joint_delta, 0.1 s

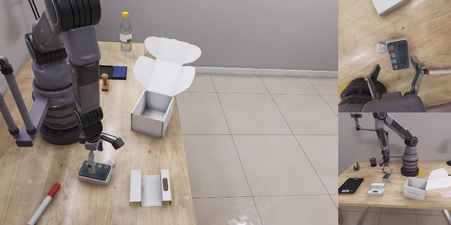R joints 57 48 142 -2 -9 -46, 148 -224 960, 0 0 -100, -17 -99 0, 75. Camera 278 -722 1626, 12 73 -68, 99 -8 9

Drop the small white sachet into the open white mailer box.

R519504493499503527500
